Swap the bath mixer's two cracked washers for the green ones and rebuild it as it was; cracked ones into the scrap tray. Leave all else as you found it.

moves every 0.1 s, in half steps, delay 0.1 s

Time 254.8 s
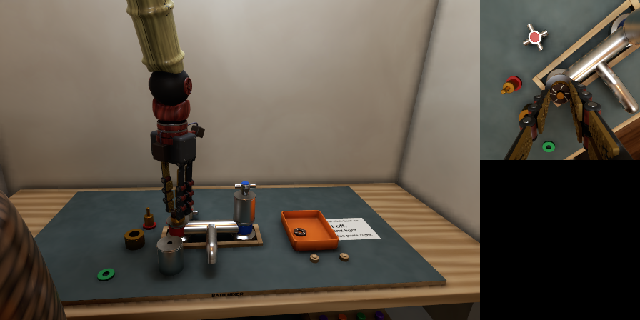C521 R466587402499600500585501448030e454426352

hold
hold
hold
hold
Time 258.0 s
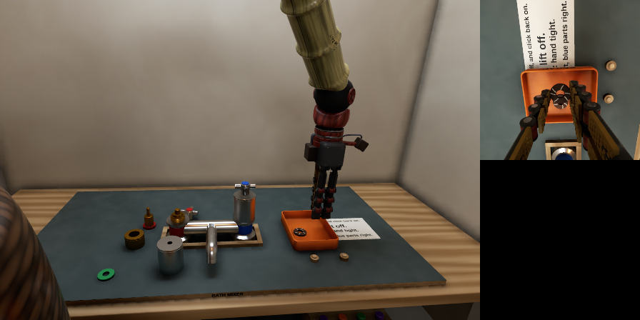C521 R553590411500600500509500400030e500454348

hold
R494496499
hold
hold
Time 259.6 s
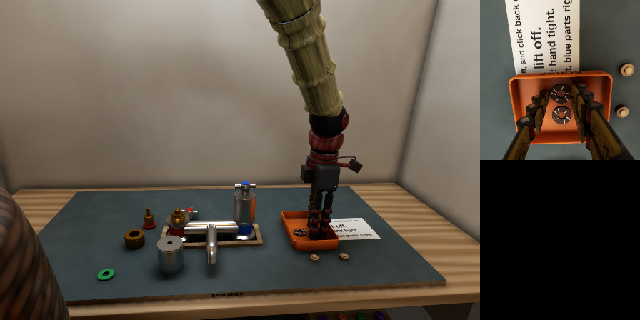C521 R552604411500600500510500400039e501465350

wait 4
R498496497
hold
hold
R495464496500496500507
R492432496500494500500
R485398496502490499500
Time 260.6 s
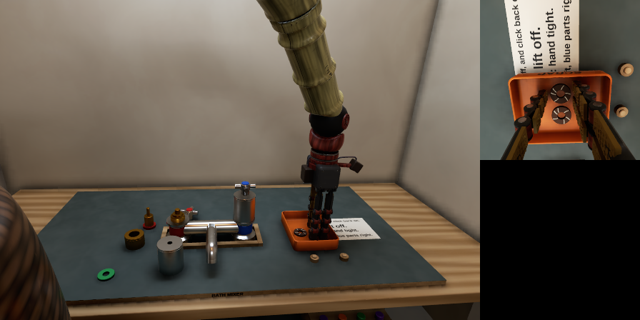C521 R552603410500600500510500401040e500464349

R473392489500490500500
R458390484500488500500
R443398480498486501500
R426414475498482501500
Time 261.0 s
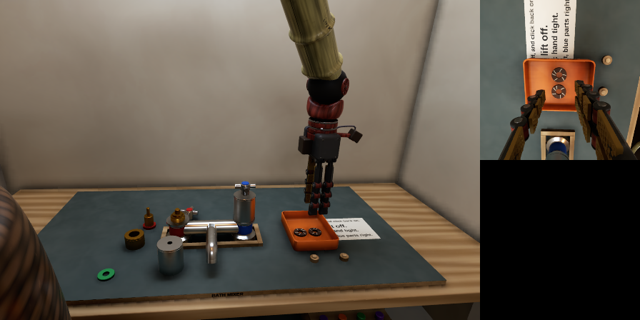C521 R548583409501600501517501401047e496444346

R413428471498480501500
R402446465498480501500
R396460463498480501500
R391476462498478501500
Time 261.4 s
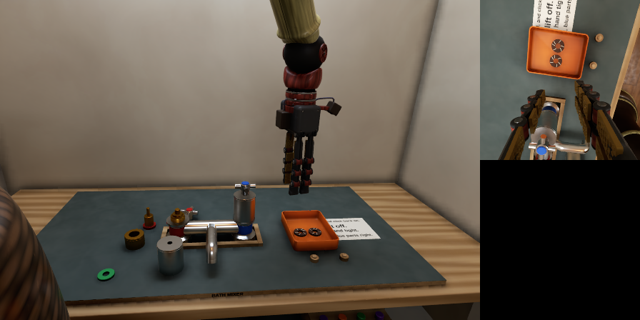C521 R532568403501600501530500404047e486425342

R391486462498478501500
R390494461499476503500
R390496461499476503500
R388496459498476501500
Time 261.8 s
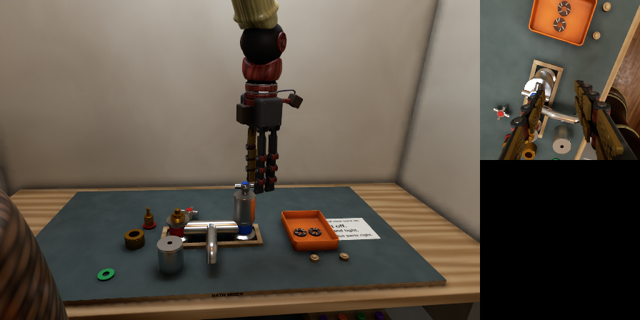C521 R510566396501600500544500410047e475415338

R390496461498474501500
R390498461498472501500
R390498461501472502500
R390496461501472502500
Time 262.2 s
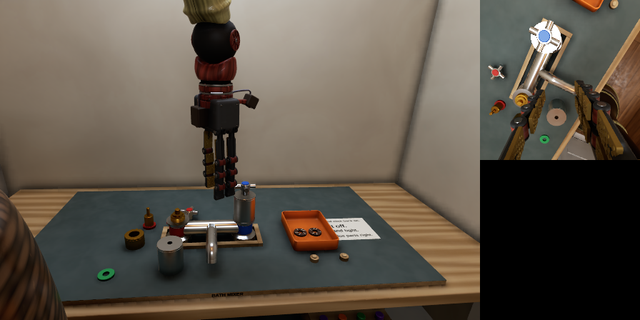C521 R488566388501600500559500420047e464408336

R391498460498470501500
R392504461498468501500
R392512461499468503500
R395522462499468503500
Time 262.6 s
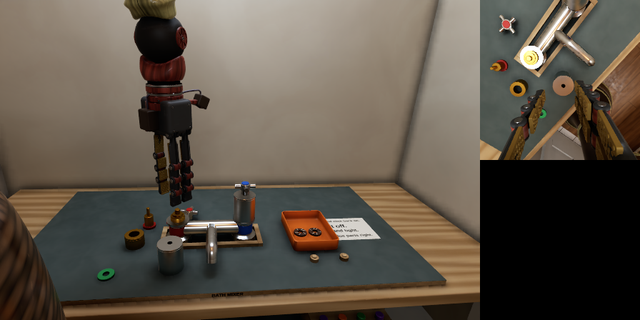C521 R466566380501600500575499434047e452404334

R400534461499466503500
R408552467501468502500
R420570469501470502500
R438586476500474500500
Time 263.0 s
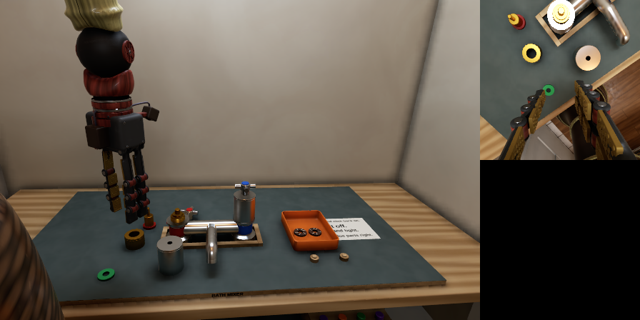C521 R446573373501600500588500452047e441406336

R456594481498478501500
R476588489501484502500
R491570494501490502500
R499538496
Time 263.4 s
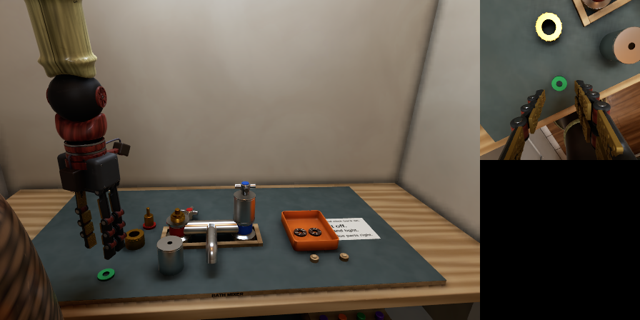C521 R436591370501600499594499467047e435420346

hold
hold
hold
R502498499
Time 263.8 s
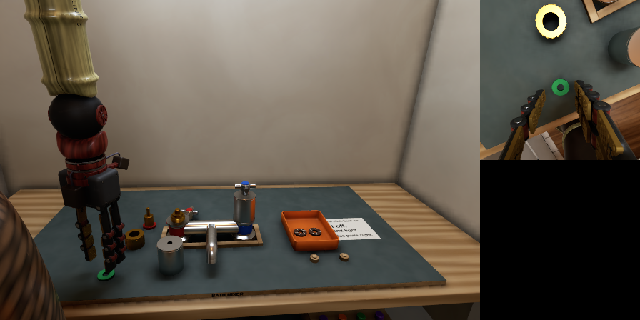C521 R436596369500600500595500469047e435425348

hold
hold
R504498499
R506498501
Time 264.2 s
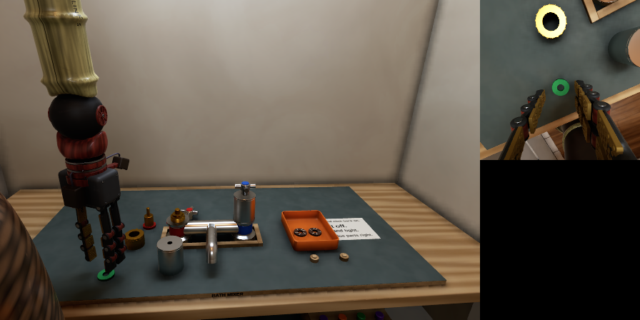C521 R436596370500600500595500469047e435425348

R504498499
hold
Re504500521
Re504500521
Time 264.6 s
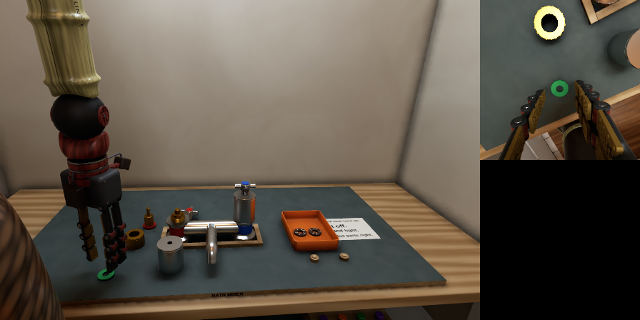C521 R436597370500600500595500468047e435425348

hold
hold
R499514496
R499532496
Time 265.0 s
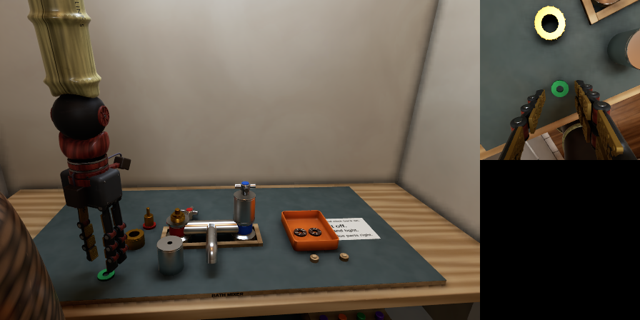C521 R436597370500600500595500469047e435425350

R498542494500502500500
R499538498
R501522497
hold
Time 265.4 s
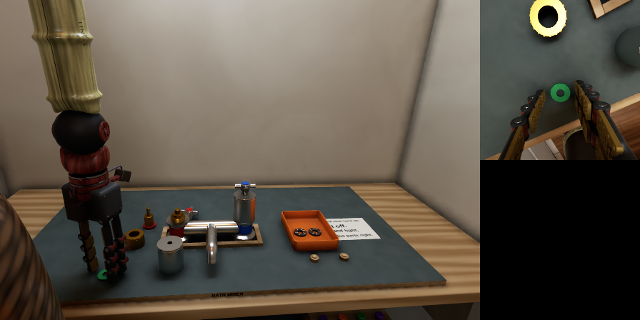C521 R436605370500600499595500468047e435432354

R503500498501500502460
R502500496501500502490
R502500496500500500460
R501500497500500500460
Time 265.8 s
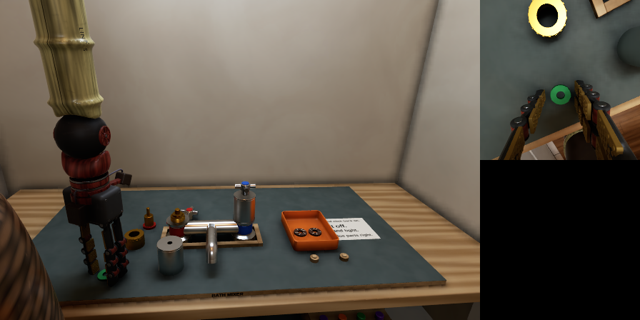C521 R436605370500600500595500468047e435432354

R501500497500500500460
hold
R502500496503500501460
hold
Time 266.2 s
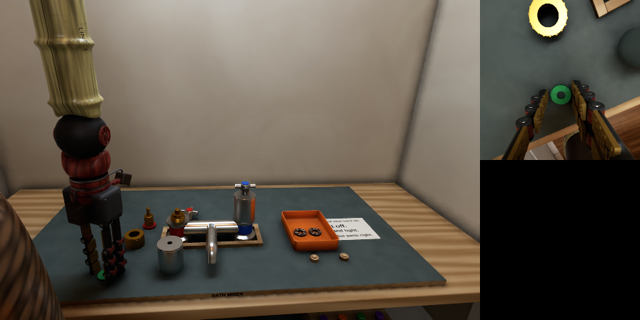C521 R436605370500600499595500468034e435432354

hold
hold
hold
R502500499500500500500
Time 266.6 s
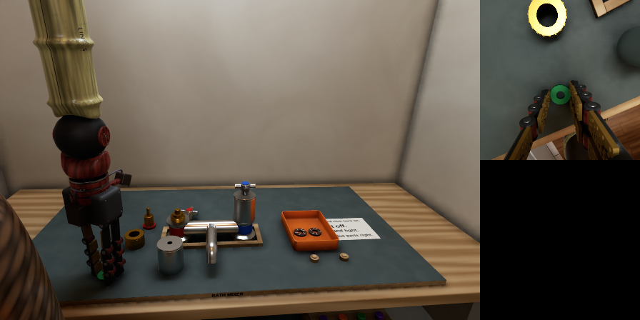C521 R436605369500600500595500468030e435432354

hold
hold
R502466499
R503432501
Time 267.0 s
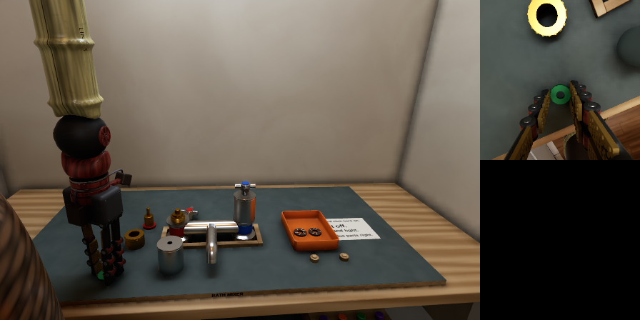C521 R436605369500600500595500468030e435432354

R507398507500502500500
R514388510498504501500
R523384521498506501500
R533388531498508501500
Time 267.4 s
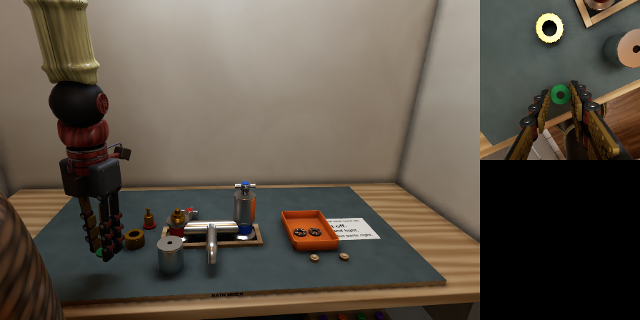C521 R437588371500600501594500466030e436418346

R547400545500510500500
R558414558500512500500
R570436569497514499500
R575456577497514499500
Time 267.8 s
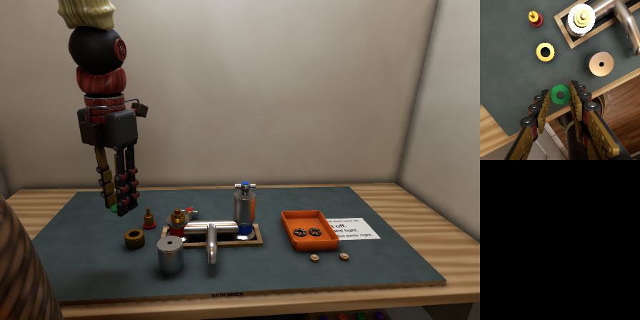C521 R445569379500600501592501460030e440404337

R580478581500514500500
R579494579502514499500
R567510564502512499500
R547518545
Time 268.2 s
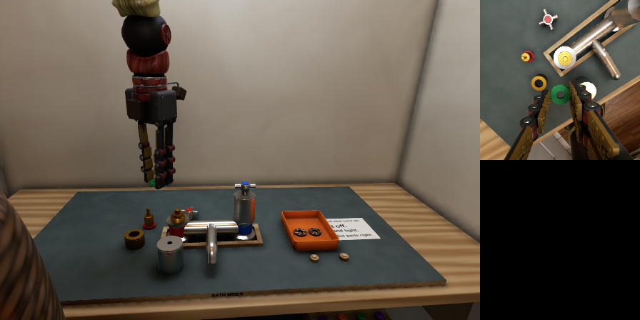C521 R462564397499600499587500450030e450408343

R524516522
R507504507503502498500
hold
hold
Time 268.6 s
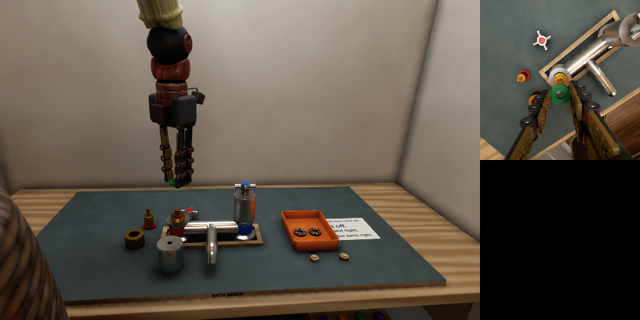C521 R467567402500600500586500449030e452411345

hold
hold
R502520499
R502540499
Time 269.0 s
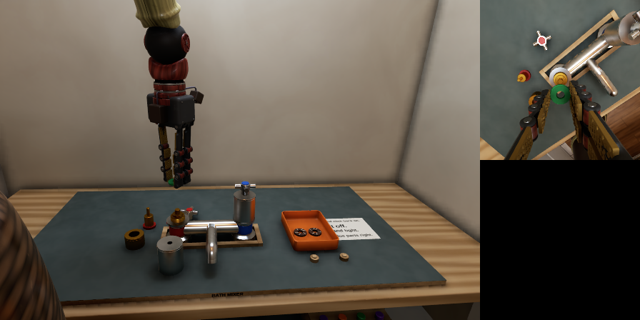C521 R466567402500600500586500448030e452411345

R501556497
R500554500
R499550496500500500500
R499544496
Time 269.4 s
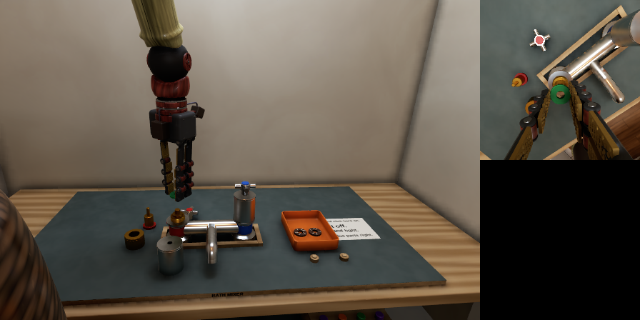C521 R467577402500600500586500448030e453418349

R501532497
R501524497
R501518497
R501516497
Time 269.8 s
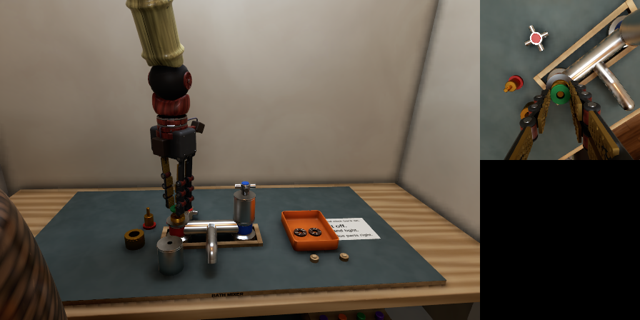C521 R467585402500600500586500448030e454424353

hold
R499502498
hold
hold
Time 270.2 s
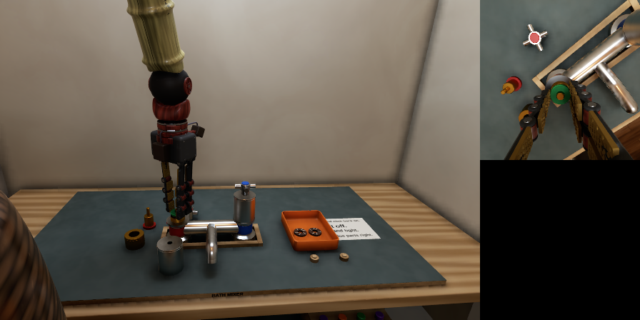C521 R467587402500600500586500448030e454425354

R501502497500500500513
hold
hold
hold
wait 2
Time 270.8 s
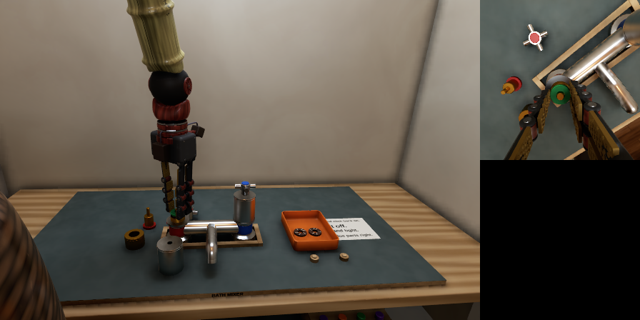C521 R467587402500600500586500448032e454426354

hold
hold
hold
hold
